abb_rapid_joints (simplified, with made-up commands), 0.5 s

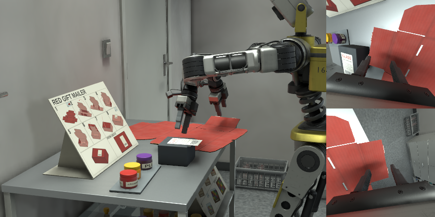R joints 83 29 -102 94 71 -102 67, 446 -207 902, 0 -49 -87, 0 -87 49, 55. L joints 84 30 -104 94 71 -101 66, 447 211 902, 1 50 -87, -1 -87 -50, 55. Torso joints 445. Base. Camera -384 1810 1355, 49 -85 -20, -87 -49 -2
T_ROB_R: MoveAbsJ [82.7,29.1,-102.0,93.8,70.8,-102.4,66.5], v10, fine, tool0;
T_ROB_R: g_MoveTo 55.1;
T_ROB_L: MoveAbsJ [83.9,29.6,-103.7,94.2,71.2,-101.0,66.3], v10, fine, tool0;
T_ROB_L: g_MoveTo 55.1;
Set_torso [445.3];
Set_base [0.0,0.0,0.0];

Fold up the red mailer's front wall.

T_ROB_R: MoveAbsJ [78.3,19.8,-90.1,80.2,87.1,-99.7,61.6], v300, fine, tool0;
T_ROB_R: g_MoveTo 110.0;
T_ROB_L: MoveAbsJ [81.6,41.7,-100.3,125.4,62.8,-88.9,85.7], v300, fine, tool0;
T_ROB_L: g_MoveTo 2.8;
Set_torso [444.4];
